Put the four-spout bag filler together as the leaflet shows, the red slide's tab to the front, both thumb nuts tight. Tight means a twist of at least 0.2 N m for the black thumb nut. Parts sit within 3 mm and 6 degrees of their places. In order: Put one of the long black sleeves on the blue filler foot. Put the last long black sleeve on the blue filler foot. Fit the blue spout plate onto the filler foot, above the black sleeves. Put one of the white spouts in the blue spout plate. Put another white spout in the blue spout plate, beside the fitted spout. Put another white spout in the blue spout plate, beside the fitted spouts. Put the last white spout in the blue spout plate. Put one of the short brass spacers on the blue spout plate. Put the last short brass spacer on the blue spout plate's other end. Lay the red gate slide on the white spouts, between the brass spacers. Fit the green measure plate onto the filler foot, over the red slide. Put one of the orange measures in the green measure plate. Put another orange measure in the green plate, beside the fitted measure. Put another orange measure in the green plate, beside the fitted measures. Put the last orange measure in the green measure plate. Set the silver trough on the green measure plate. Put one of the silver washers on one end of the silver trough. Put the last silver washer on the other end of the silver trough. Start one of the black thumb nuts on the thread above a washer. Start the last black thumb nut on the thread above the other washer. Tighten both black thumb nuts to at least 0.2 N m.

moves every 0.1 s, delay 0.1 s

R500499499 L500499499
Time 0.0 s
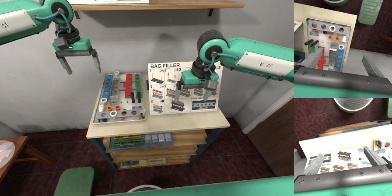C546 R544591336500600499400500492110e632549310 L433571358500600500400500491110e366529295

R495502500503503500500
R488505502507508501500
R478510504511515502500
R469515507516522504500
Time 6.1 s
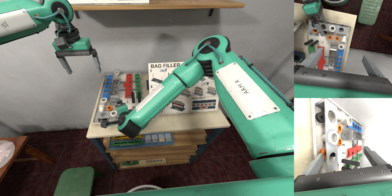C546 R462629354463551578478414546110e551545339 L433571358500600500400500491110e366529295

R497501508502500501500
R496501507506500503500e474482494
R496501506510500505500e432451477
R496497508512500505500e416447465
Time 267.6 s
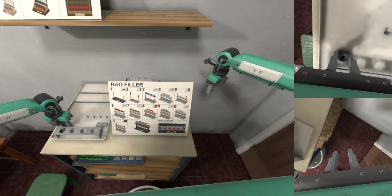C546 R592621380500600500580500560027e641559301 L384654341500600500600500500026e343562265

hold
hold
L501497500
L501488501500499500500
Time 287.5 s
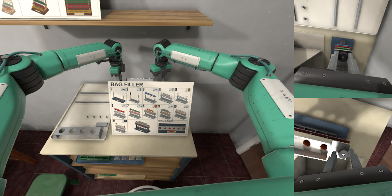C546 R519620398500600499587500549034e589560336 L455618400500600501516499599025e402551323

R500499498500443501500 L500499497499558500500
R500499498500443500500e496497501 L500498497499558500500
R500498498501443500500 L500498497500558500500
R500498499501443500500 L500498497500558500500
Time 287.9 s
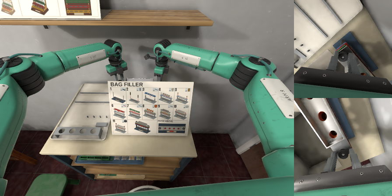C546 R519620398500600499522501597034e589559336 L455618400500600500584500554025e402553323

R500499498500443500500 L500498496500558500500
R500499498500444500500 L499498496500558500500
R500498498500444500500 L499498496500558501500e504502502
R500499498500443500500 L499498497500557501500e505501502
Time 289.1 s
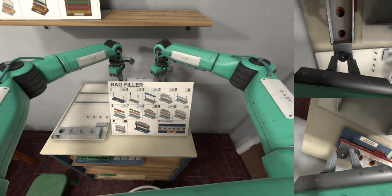C546 R519620398500600499420499440027e589560336 L456618400500600501465501406024e402556323

R499499498500521500500 L498498498500558500500
R499499498500545500500 L498498498500557500500
R499499498500555500500 L498498498500557500500
R499499498500557500500 L499498498500558500500
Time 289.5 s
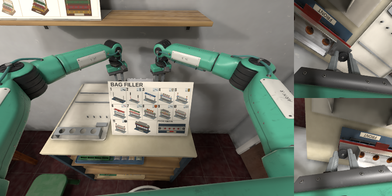C546 R519620398500600499403500474026e589560336 L456618400500600500407500463024e401557323

R499499498500557500500 L499498498500558500500
R499499498500557500500e496503501 L499498498500554500510e505499502
R499499498500557500500e496499501 L499498498500534500500
R499499498500557500500 L499498498500509500500
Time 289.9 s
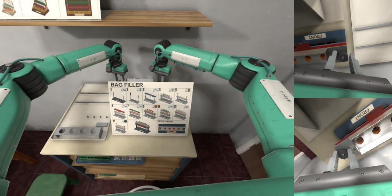C546 R519621398500600500416500554026e589561336 L455618400500600500408500540034e401558323

R499498498499557500500 L499499499500479500500
R499498498499557500500 L500499499500456500500
R499498498500557500500 L500499499500445500500
R499498498500557500500 L500499498500443500500
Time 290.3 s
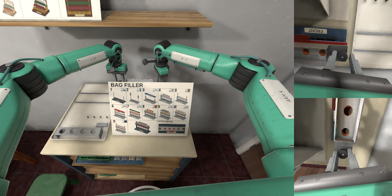C546 R519621398500600499484501599026e589560336 L455619400500600500400500503034e402557323

R499498498500557500500 L500499498500443500500
R499498498500557500500 L500498498500443500500
R499498498500556500500 L499498499500443500500
R499498498500557500500e496498501 L499499499500443500500e504503502
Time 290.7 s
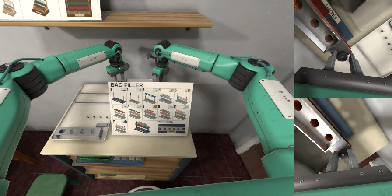C546 R519621398500600500562500578026e589561336 L455619400500600500431500428034e402557323

R499498498500557500500e497498501 L500499498500443500500e505498502
R499498498500557500500 L500499498500443500500
R499498498500557500500 L500498498501443500500
R499498498500557500500 L500498498500443500500
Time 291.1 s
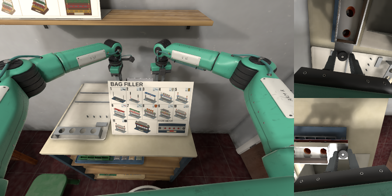C546 R519619398500600500600500506026e589559336 L455617400500600500508500400034e402555323

R499498498499556500500 L499499498500443500500
R499498498499557500500 L499499499500443500500
R499498498500557500500 L499499499500444500500
R499498498500557500500 L500499499500443500500
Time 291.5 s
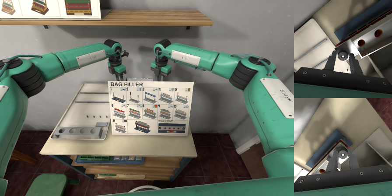C546 R519620398500600499572500430026e588559336 L455617400500600500579500439034e402554323

R499498498500557500500 L500499498500443500500
R499498498500557500500 L500498498500443500500
R499498498500557500500 L499499499500444501500
R499498498500553500510 L499499499500443501500
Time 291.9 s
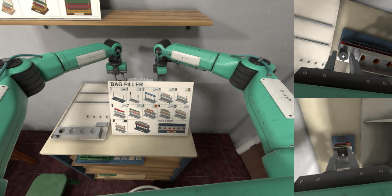C546 R519620398500600500497500400026e589559336 L455617400500600500599500517034e402554323

R499498498500534500508 L500499498501443500500e504497502
L500498498501447500500
L500498498500466500500
L500500499
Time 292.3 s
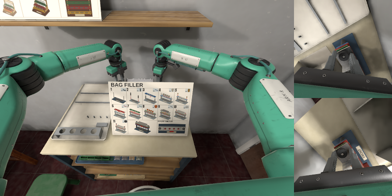C546 R519620398500600500458500409034e589560337 L455618400500600501558499581034e402553324

L500500499500498500500
hold
hold
hold
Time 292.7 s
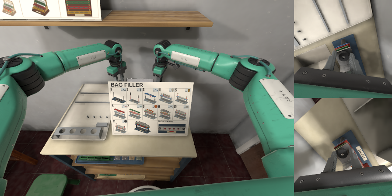C546 R519620398500600499458500409034e589560337 L455618400500600500554500584034e402553323

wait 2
L500499500
hold
L501499499
hold
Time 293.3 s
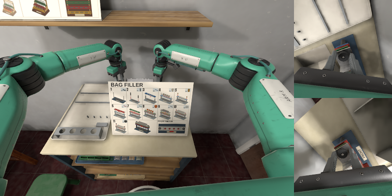C546 R519620398500600499458500409034e589560337 L455618400500600500554500584034e403553324

hold
R500499499500477500500 L500499499500477500500
R500499499500454500500 L499499499500454500500
R500499499500444500500 L500499499500444500500
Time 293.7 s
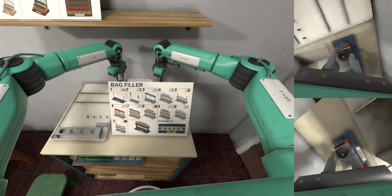C546 R519620398500600499469499405034e589560337 L456618400500600500544500590034e403553324

R500499498500443500500 L500499498500443500500
R500499498500443500500 L500498498500443500500
R500499499500443501500 L499498499500447500478
R500498499500443501500 L500499499500467500500
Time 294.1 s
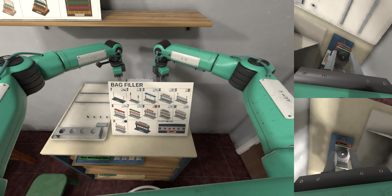C546 R519620398500600499549499413034e589560337 L456618400500600500463500593034e403552324

R500499499501443500500 L500499499500491500500
R500499499501444500500 L500499499500521500500
R500499499500444500500 L500499499500544500500
R500499499500443500500 L500499499500555500500e503502500
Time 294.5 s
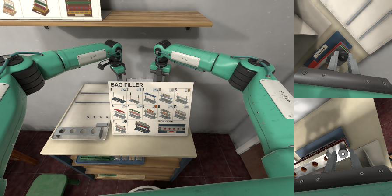C546 R519620398500600499597500478034e589560337 L456618400500600500448500586024e403552324

R500499498500443500500e498498500 L500499498500557500500
R500499498501443500500 L500499498500557500500
R500498499501443501500 L501499498500557500500
R500499499500443500500 L501499498500557500500
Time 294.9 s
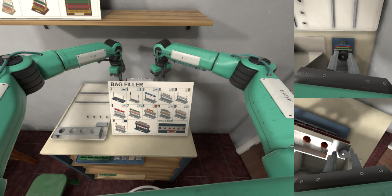C546 R519620398500600499582500557034e589559336 L455618400500600500527500596024e403552323

R500499499500443500500 L501499498500557500500
R500499498500443500500 L500499497500557500500
R500498498500443500500 L500499497500557500500
R500498498500443500500 L500499497500557500500
